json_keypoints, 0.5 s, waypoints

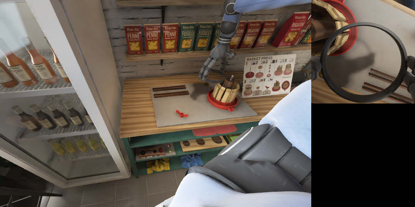R 491 -742 244, 0 0 -100, 13 99 0, 142, tips 0 -82 177, 15 83 179, -15 82 179. Base. Camera 121 -56 639, 60 -41 -68, -57 -82 0
{"arm": {"points": [490.9, -742.0, 363.8, 480.6, -822.4, 243.7, 502.0, -661.4, 243.9], "thumb": [0.0, -82.3, 177.2], "index": [15.2, 82.9, 178.6], "middle": [-15.2, 82.2, 178.9]}, "base": [0.0, 0.0, 0.000]}

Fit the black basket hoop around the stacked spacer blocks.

{"arm": {"points": [430.5, -845.8, 382.8, 419.8, -919.7, 263.2, 440.6, -773.3, 262.3], "thumb": [0.0, -73.7, 179.0], "index": [15.2, 76.8, 181.0], "middle": [-15.2, 76.2, 180.4]}}
